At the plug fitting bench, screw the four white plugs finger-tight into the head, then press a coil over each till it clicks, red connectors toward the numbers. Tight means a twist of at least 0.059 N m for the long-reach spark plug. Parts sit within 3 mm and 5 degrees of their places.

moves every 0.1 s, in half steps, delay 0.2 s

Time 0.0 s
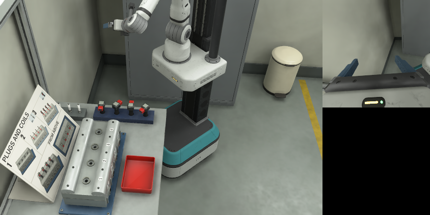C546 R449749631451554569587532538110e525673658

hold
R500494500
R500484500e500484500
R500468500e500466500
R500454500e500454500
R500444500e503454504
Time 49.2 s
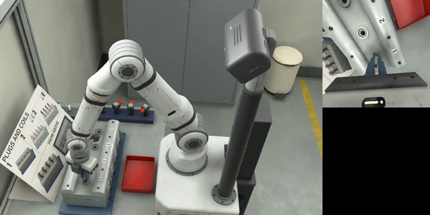C546 R433801448500600500584500446009e478661455

R504500502499620502500
R504500502500620500500
R504500500500620500500
R504500500500620500500
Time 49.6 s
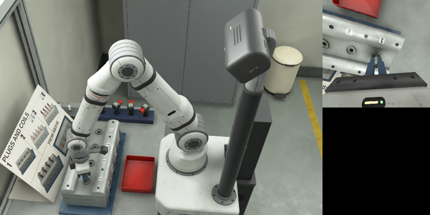C546 R433801449500600500517500401009e478661455

R503500499500620500500
R503500499500620500500
R503500499499620502500
R503500499499620502500
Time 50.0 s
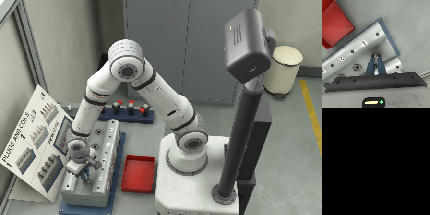C546 R433801449500600500438501421009e478661455

R503500499500620500500
R503500499500620500500
R503500499499620502500
R503500499497620501500
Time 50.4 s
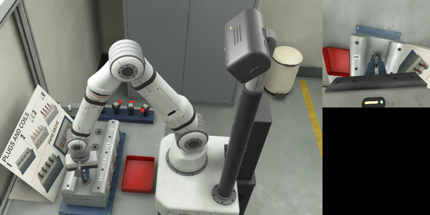C546 R433801449500600500400500493009e478661455

R503500499497620501500
R501500498499620502500
R501500498500612500514
R501500498500572500508
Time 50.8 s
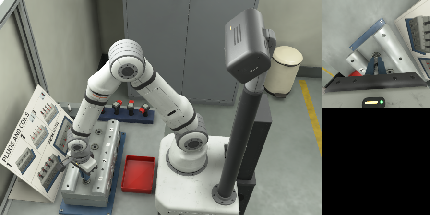C546 R433801449500600500428500569009e478661455

R500500500499522502500
R500500500499458502500
R502500501500410500500
R502500501501386498500
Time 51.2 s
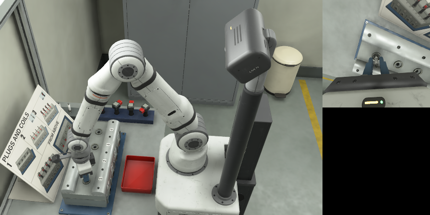C546 R433801449500600500459500591017e478661455

R500500500500382500500
R500498500500380500500
R500498500500380500500
R500500500500380500500
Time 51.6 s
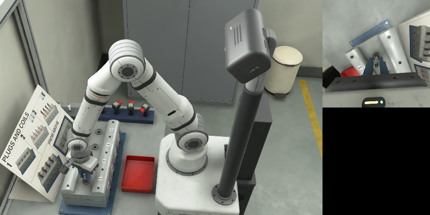C546 R433801449500600500407500537017e478661455

R500500500500382500500
R500500500502380501500
R500498500502380501500
R500500500500380500500
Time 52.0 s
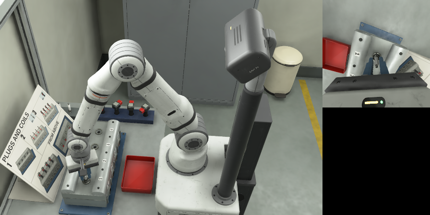C546 R433801449500600500410500456017e478661455

R500500500501382498500
R500500500500382500500
R501500498500380500500
R500500500500380500500
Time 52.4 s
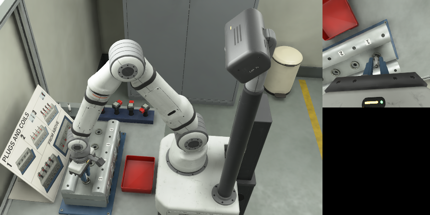C546 R433801449500600500482500402017e478661455

R500500500502380501500
R500500500502382501500
R502498501502382501500
R502498501501380498500
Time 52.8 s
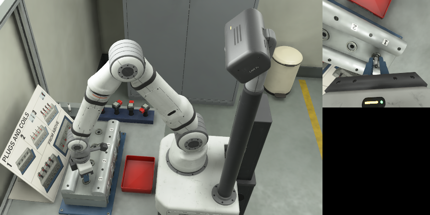C546 R433801449500600500561500421017e478661455

R500500500500380500500
R500500500500380500500
R500500500500382500500
R500500500502382501500
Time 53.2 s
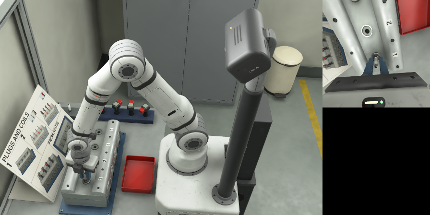C546 R433801449500600500598500482017e478661455

R500500500502380501500
R500500500500380500500
R500498500500388500483
R500500500500426500500
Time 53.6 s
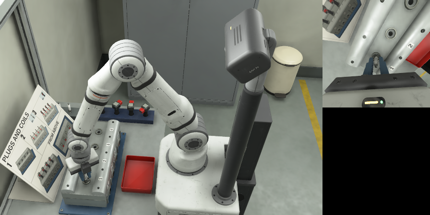C546 R433801449500600500580500560017e478661455

R500500500500468500500
hold
hold
hold
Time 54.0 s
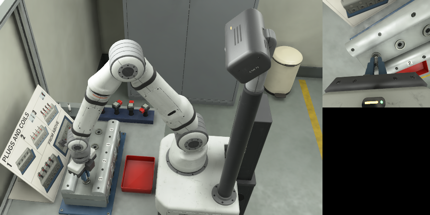C546 R433801448500600500547500588009e478661455

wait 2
R500500500500546500500
R500500500500592500500
R502500501500618500500
R502500501500620500500
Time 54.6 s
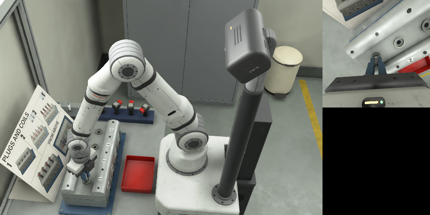C546 R433801448500600500563500577009e478661455

R502500501500620500500
R502500501500620500500
R502498501500618500500
R502498501499618502500
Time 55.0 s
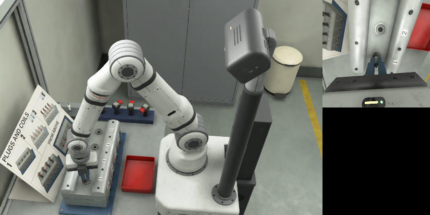C546 R433801448500600500600500505009e478661455

R504498502499620502500
R504498502499620502500
R504498502500620500500
R504496502500620500500
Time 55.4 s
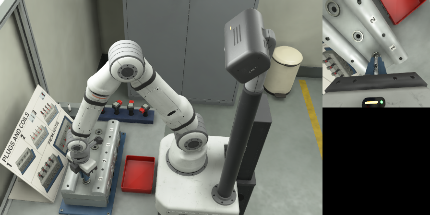C546 R433801448500600500571500430009e478661455

R504496502499620502500
R504494500499620502500
R504494500500620500500
R504492500500620500500
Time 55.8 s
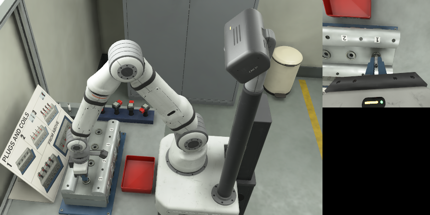C546 R433801449500600500496500400009e478661455

R504492500499618502500
R503492499499618502500
R503490499500620500500
R503490499500620500500
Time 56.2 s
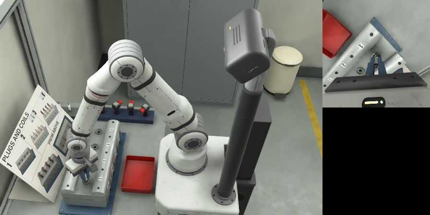C546 R433801449500600500423500436009e478661455

R503490499499620502500
R503490499499620502500
R503490499499620502500
R501490498499620502500
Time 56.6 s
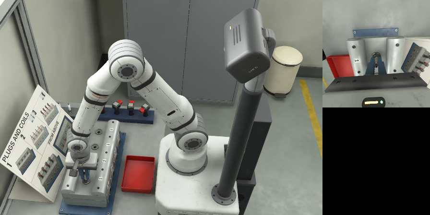C546 R433801449500600500401500513009e478661455

R501492498499622502500
R501492498500614500500
R503492499500574500500
R502492501500532500500
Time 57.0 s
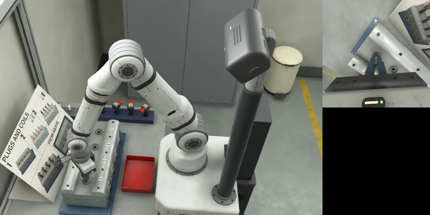C546 R433801449500600500443500582009e478661455

hold
hold
R502494501500500500515
R502494501500500500511
hold
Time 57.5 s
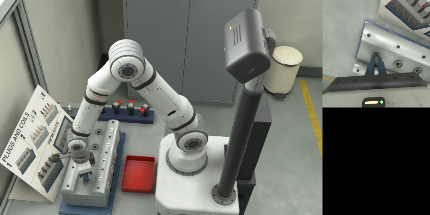C546 R433801449500600500463500593009e478661455

hold
hold
hold
R501478498500494500506
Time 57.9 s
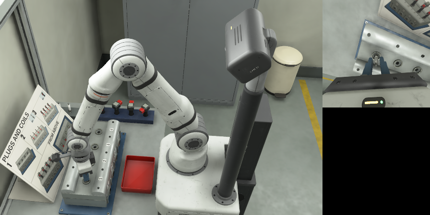C546 R433800449500600500463500593020e479661455

R500454500500486500500
R496426507499480502500
R490416520501476503500
R467430557502474510500
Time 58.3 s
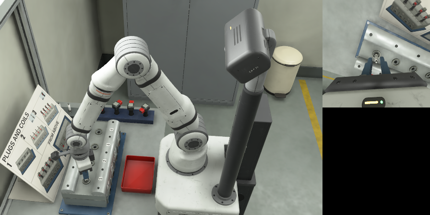C546 R433794449500600500457500590026e482659456

R447458594503474517500
R435482622505474527500
R432490627510472534500
R439494628517470538500
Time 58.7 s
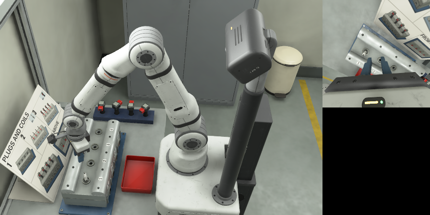C546 R425782462492600500442495582026e492654461

R442496630523468534500
R445502633526466524500
R451506634527466513500
R457512635528466503500
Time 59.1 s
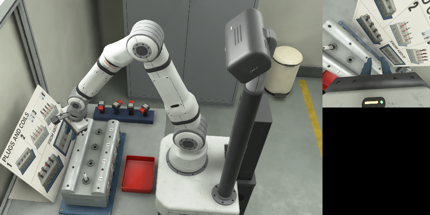C546 R413781487468595506430472566026e491654470

R462514635528464498500
R466520635526464493500
R471524635521466488500
R476532633515466479500
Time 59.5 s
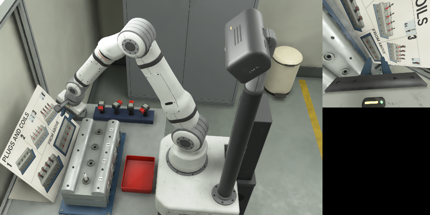C546 R404783514464592514417461540026e484659481

R481540632506466470500
R484550626496468462500
R486558618489470459500
R481566600485474463500
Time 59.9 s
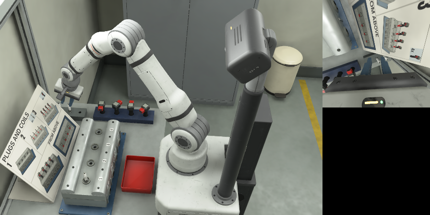C546 R400790540476596513405474516026e475669495

R476572580486478471500
R477568551491484482500
R483556525496490491500
R492532507499494497500
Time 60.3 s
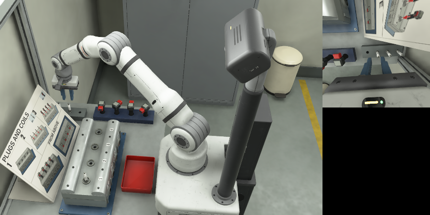C546 R395804559498600501400498500026e462692512

R499512502
R500502500
hold
hold
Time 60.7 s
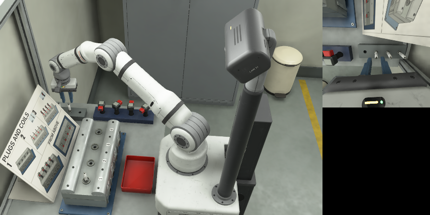C546 R394810561501600500400501496026e458702515

hold
R500522500
R501546498
R501560498
R500550500
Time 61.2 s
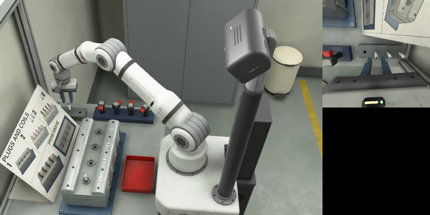C546 R394811561500600500400500496026e458702515

R500530500
hold
R500500500
R501498498499500502474
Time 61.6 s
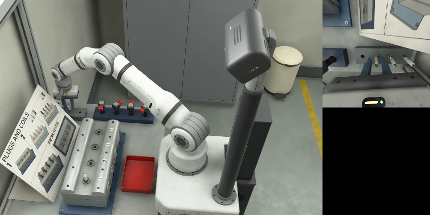C546 R394821561501600500400501496026e455708517

hold
hold
hold
hold
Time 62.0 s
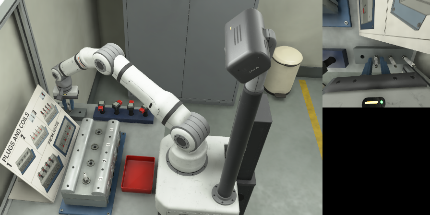C546 R394821561500600500400500496017e456708517

hold
hold
hold
R500478500
R500454500
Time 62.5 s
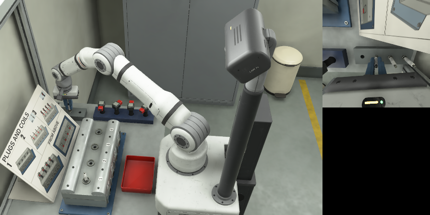C546 R394821561500600500400500496009e456708517

R500430500
R503422499502496501500
R506410496506482505500
R513402487512466512500
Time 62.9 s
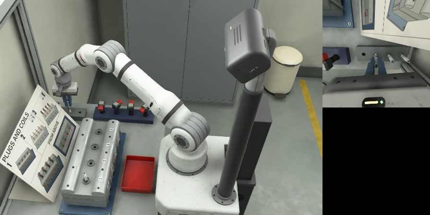C546 R394813561500600500400500496009e457703516

R529404463522448522500
R547418436532436529500
R556438410540422527500
R553456393542410519500
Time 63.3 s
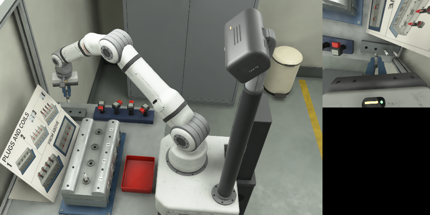C546 R397795558490599507404492475009e466685509

R541472386538402503500
R533478389533398492500
R527480397533398483500
R526482403532398480500
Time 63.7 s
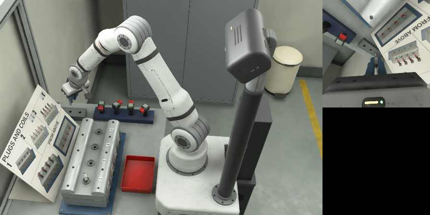C546 R407785538467592521437495422009e481664493

R524486411530398479500
R524490416530396479500
R523492422530396479500
R524494425529396478500
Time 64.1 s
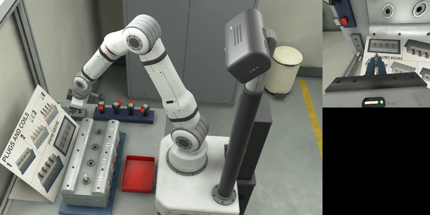C546 R412781518465592517504519402009e489657482

R527498428526396475500
R528500431524396474500
R528502434521396472500
R528504436516396472500
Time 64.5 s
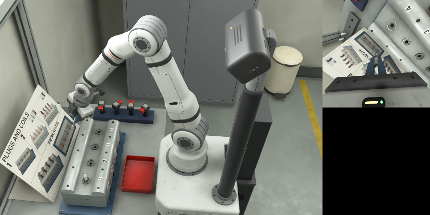C546 R417780503469594511570531436009e493654476

R528506438513396473500
R530508439511394474500
R533510438508392475500
R533512438506392479500
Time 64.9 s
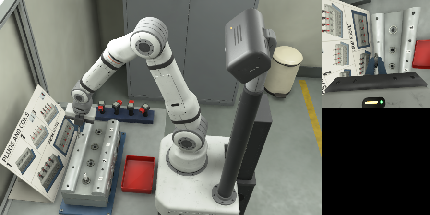C546 R423781490482598505598518504009e494653472

R532516440504396482500
R534518441501400485500
R529520450501418489500
R520520463501440494500
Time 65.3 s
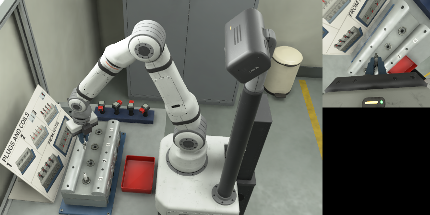C546 R430783478495600501571503571009e492654468

R510514480499466497500
R505506494498486499500
R503502499
hold
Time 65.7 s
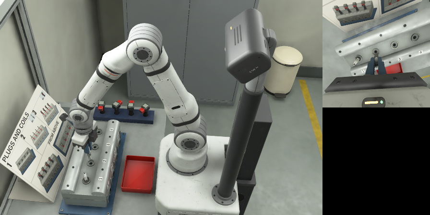C546 R434787470500600501533499594009e490654466

R500500500500500500500
hold
hold
hold
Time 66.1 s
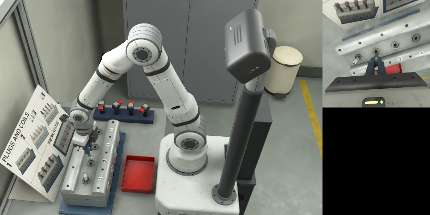C546 R434788470500600500532500595009e490654466

R498516499502498501500
R498532499502496501500
R501538498500496500500
R500530500
R500526500
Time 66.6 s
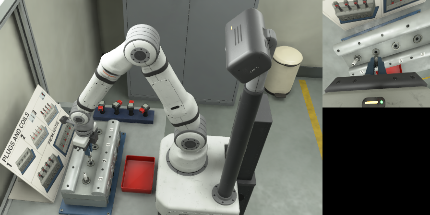C546 R434791470500600501530499595009e488656466

R500526500
R500528500
R500524500
R502514501
